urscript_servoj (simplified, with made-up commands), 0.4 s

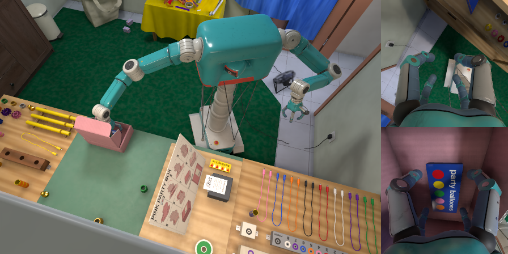R joints -12 70 10 55 -103 71 31, 222 -793 26, 10 -5 -99, -31 95 -8, 105, tips 0 -59 123, 60 0 123, 0 59 123, -60 0 123. L joints 38 56 -40 135 -127 106 33, 376 270 153, 29 10 -95, 79 -59 18, 54, tips 0 34 123, 33 0 123, 0 -33 123, -34 0 124. Torso joints 472. Base. Camera 901 -441 1253, -46 10 -88, 19 98 1
right: servoj([-0.2110, 1.2249, 0.1803, 0.9665, -1.7956, 1.2364, 0.5367])
right: rq_move(43)
right: set_thumb([0.000, -0.059, 0.123])
right: set_index([0.060, 0.000, 0.123])
right: set_middle([0.000, 0.059, 0.123])
right: set_ring([-0.060, 0.000, 0.123])
left: servoj([0.6567, 0.9763, -0.7002, 2.3510, -2.2223, 1.8464, 0.5695])
left: rq_move(147)
left: set_thumb([0.000, 0.034, 0.123])
left: set_index([0.033, 0.000, 0.123])
left: set_middle([0.000, -0.033, 0.123])
left: set_ring([-0.034, 0.000, 0.124])
set_torso([0.472])
set_base([0.000, 0.000, 0.0000])

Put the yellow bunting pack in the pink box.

right: servoj([-0.3971, 1.3155, 0.3646, 1.1678, -1.7396, 1.3398, 0.6291])
right: rq_move(37)
right: set_thumb([0.000, -0.060, 0.123])
right: set_middle([0.000, 0.061, 0.123])
right: set_ring([-0.061, 0.000, 0.123])
left: servoj([0.6523, 0.9763, -0.7038, 2.3499, -2.2290, 1.8418, 0.5682])
left: set_thumb([0.000, 0.033, 0.123])
left: set_index([0.034, 0.000, 0.123])
set_torso([0.474])
set_base([0.000, 0.000, 0.0002])
